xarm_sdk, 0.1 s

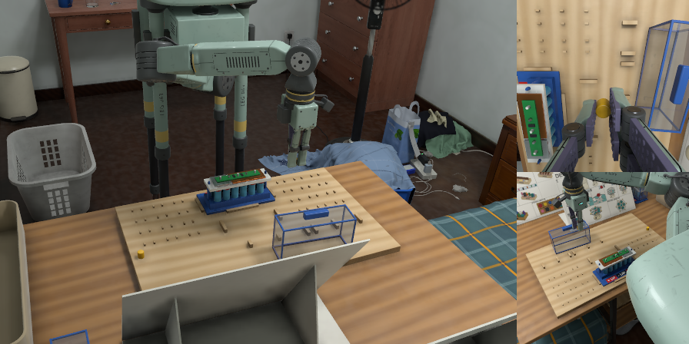R 708 68 210, 1 0 -100, 100 5 1, 13. Base. Camera 1686 -408 833, -79 31 -53, 34 94 4
arm.set_servo_cartesian([708.3, 67.9, 209.9, 179.3, 0.1, 92.9])
arm.set_gripper_position(92)
base.move(0.0, 0.0, 0.0)

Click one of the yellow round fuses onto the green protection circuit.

arm.set_servo_cartesian([662.8, 21.0, 207.2, 180.0, 0.1, 92.9])
arm.set_gripper_position(3)
base.move(-0.1, 0.0, 0.0)
